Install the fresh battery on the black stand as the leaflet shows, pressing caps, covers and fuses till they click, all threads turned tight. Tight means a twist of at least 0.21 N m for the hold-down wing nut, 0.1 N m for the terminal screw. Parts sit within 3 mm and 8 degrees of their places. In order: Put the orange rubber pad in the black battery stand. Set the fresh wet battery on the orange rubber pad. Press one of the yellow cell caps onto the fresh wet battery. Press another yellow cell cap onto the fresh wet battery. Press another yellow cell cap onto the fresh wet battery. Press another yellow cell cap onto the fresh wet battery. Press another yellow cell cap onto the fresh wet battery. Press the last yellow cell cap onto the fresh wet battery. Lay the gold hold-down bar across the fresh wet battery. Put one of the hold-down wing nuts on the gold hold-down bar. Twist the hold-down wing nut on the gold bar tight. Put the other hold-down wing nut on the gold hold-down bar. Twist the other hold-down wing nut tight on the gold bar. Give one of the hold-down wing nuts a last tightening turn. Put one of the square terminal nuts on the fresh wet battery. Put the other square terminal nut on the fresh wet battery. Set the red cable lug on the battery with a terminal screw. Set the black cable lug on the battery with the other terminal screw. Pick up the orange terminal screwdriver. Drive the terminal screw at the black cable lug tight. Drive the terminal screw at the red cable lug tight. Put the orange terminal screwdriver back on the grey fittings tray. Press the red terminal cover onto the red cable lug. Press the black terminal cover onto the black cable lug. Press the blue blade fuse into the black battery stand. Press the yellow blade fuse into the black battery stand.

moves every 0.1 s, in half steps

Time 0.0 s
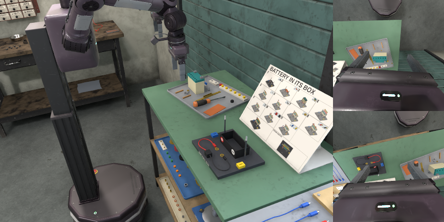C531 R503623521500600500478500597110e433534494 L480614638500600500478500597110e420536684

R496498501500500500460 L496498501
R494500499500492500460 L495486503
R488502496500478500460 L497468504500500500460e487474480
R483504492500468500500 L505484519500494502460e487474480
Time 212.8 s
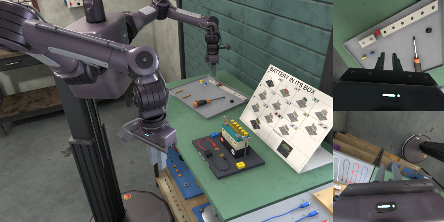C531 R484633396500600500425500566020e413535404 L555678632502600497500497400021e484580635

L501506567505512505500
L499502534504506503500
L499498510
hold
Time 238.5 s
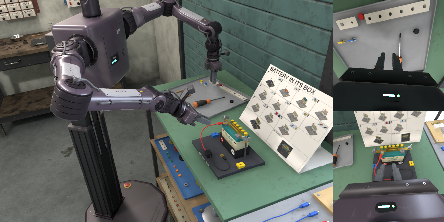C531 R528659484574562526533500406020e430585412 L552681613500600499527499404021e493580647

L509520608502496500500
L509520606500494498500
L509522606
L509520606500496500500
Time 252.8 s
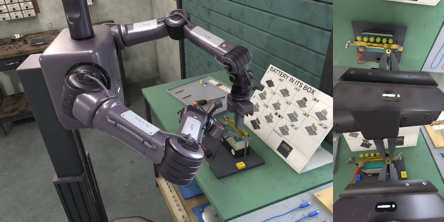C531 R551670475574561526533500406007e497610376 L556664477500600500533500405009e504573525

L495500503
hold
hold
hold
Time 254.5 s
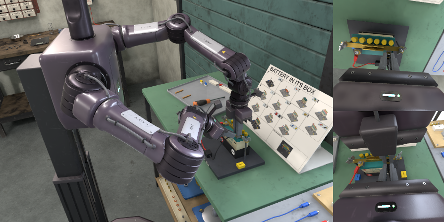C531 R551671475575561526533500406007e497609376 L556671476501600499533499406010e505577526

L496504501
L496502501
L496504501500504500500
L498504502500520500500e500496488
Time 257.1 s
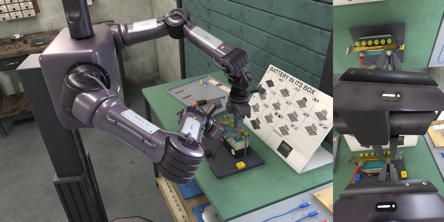C531 R551671475575561526533500406007e497609376 L556665477501600500516499401021e504572526

L484468556
L478480582
L474492597500500500529
L473500605e476486585
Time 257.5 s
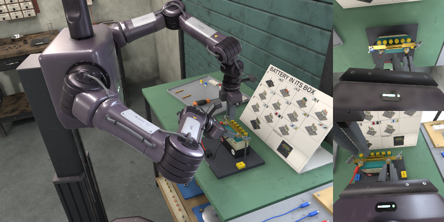C531 R551671475575561526533500406007e497609376 L551662495501600500516500401021e501568543

L473504605500498502500
L471510603500496502500
L472518599500494500500
L472526599500492500500
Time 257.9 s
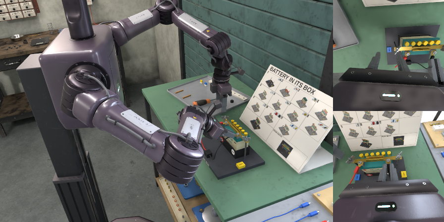C531 R551671475575561526533500406007e497609376 L546665518501600499520499402050e494567561

L472530599500492500500
L470530599502492500500
L470530595502492500500e463510549
L472532595500492500500e461508545
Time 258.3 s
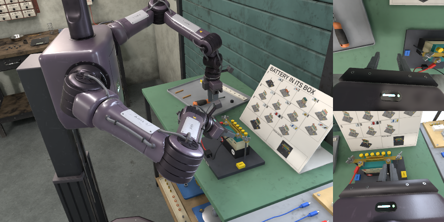C531 R551671475575561526533500406007e497609376 L540672539500600500526500403050e485570575

L472530595500492500500e459524547
L472532597500492500500e455534548
L472532597500492500500e458530539
L472530595500492500500e456532536
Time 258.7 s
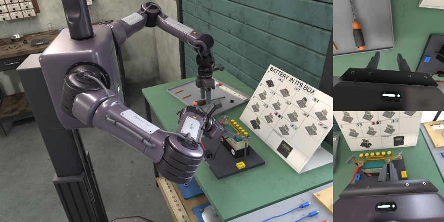C531 R551671475575561526533500406007e497609376 L534680561500600499532499405050e474575586

R498500500500500502500 L470530595500492500500
L470530595502492500500
L473530589502492500500
L480524572500494500500e478522515
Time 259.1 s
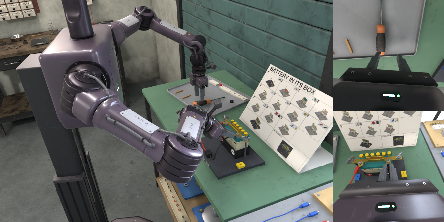C531 R551671475575561526533500405007e497610376 L528687581500600500537500407050e465580592

L483516552500496498500e480520509
L490506527
L497500506
hold
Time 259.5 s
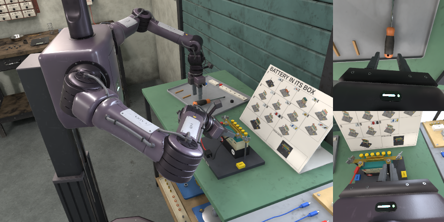C531 R551671475575561526533500405007e497609376 L527688586501600500538499408050e461582594

hold
hold
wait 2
L499496494
hold
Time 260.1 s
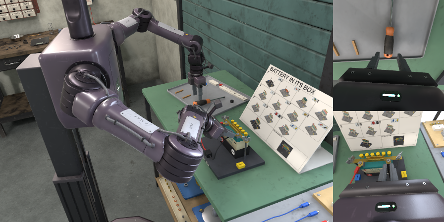C531 R551671475575561526533500406007e497609376 L527688586501600500538499408050e461582593

hold
hold
L500520500500498502500
L500540500
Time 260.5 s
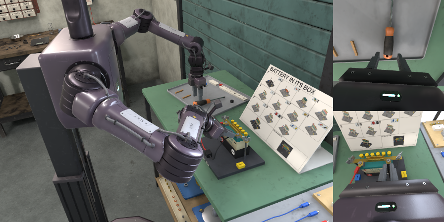C531 R551671475575561526533500406007e497609376 L527691586500600499539500408050e463583593

L500544500500498500500
L500540498
L498538500
L496532499
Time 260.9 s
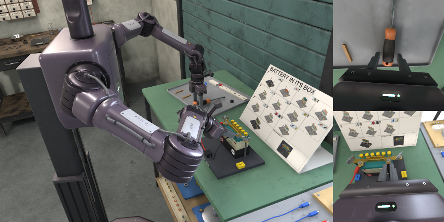C531 R551671475575561526533500406007e497609376 L527700586500600499540499408050e466587591

L498516498
hold
L498498498
L496498497502500500460
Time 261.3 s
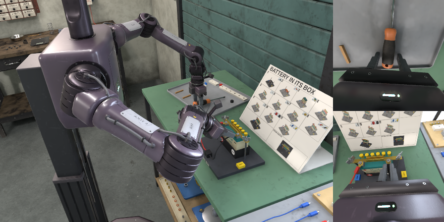C531 R551671475575561526533500406007e497609376 L527702586500600500540500408050e467588591

L498498500502500500460
L498498500500500500460
L498498498
L498498498500498500460
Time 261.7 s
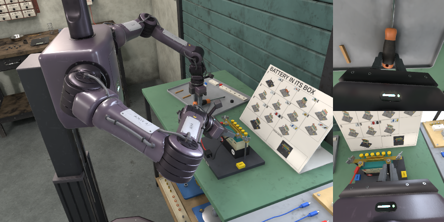C531 R551671475575561526533500406007e497609376 L527702586500600500540500408033e467588591

L498498498500500500467
hold
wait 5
L498476498500498500500
L499452496500494500500
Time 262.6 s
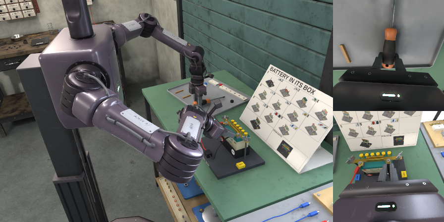C531 R551671475575561526533500406007e497609376 L527702586500600500540500408032e466587591

L501432490497474504500
L503424480497452508500
L506430475495436509500
L508446471493430509500e513490494
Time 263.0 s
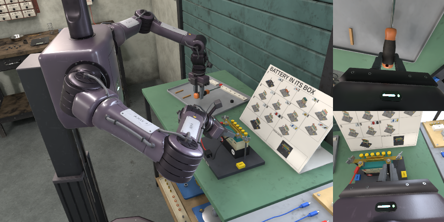C531 R551671475575561526533500406007e497609376 L528686582496600496567500426032e464584592

L508458471491428507500e509492495
L508460469489428505500e500496500
L508462469489428505500
L508464469487430504500
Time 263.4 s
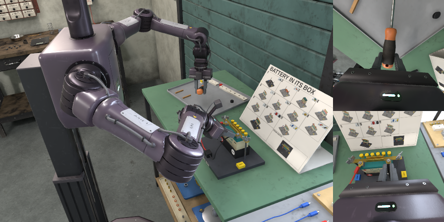C531 R551671475575561526533500406007e497609376 L530678577496599487594500466032e464582592

L511462463482430501500
L516460458478432499500
L519462454472444498500
L519466450469458494500
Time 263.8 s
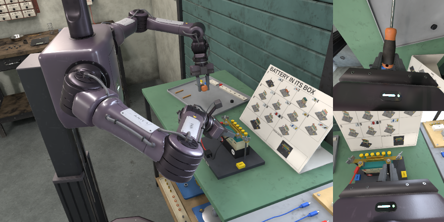C531 R551671475575561526533500406007e497609376 L534670569505596473599500517032e458584595

L522470443461474490500
L523470437454488485500
L523466435452496483500
L523462435452498483500
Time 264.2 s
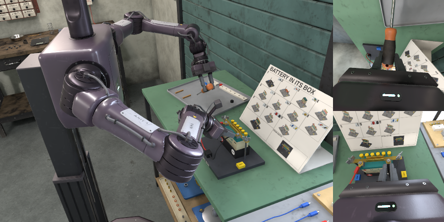C531 R551671475575561526533500406007e497609376 L540663555520580443594500533032e452586597

L523458435450500483500
L523454437450500481500
L521456436452500481500
L521462436452500481500
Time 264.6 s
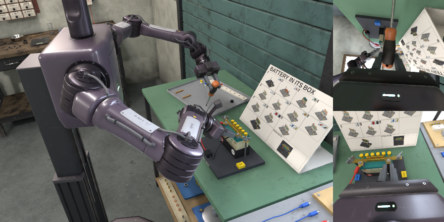C531 R551671475575561526533500406007e497609376 L545653541529550419594500534032e449590597

L521472438450500481500
L521484440450500481500e520548487
L521494440450500483500
L518500442452500483500
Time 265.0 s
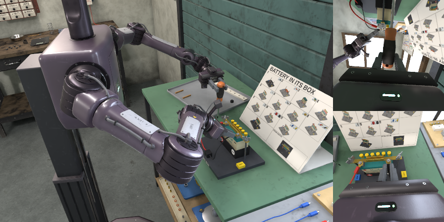C531 R551671475575561526533500406007e497610376 L551649528532513406594500533032e453601595

L515508450458500484500
L512508459464498487500
L505504477479498493500
hold
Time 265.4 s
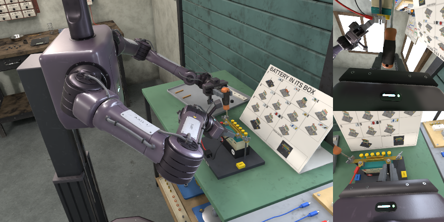C531 R551671475575561526533500406007e497610376 L554651520533486407594501533032e457616587

hold
hold
L498498498500500500508
L498500498
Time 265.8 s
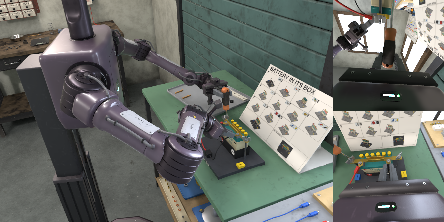C531 R551671475575561526533500406007e497610376 L553651520533486407594500533032e457616587

L498510498
L498518500
L495518509
L492512517502500498508
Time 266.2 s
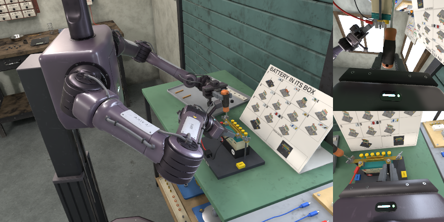C531 R551671475575561526533500406007e497610376 L553655522533486407594500533033e457618586

L489510521516500504500
L489510519531500510500
L492512517540500514508
L494512513544502516500
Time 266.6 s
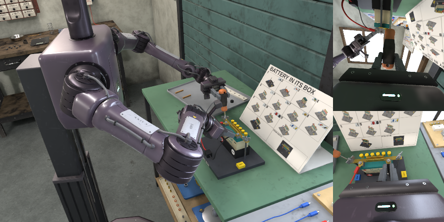C531 R551671475575561526533500405007e497610376 L552657526533510406594499533033e456607592

L495512509544502516500
L495510509544500516500
L492508511544500516508
L492508511544500514500
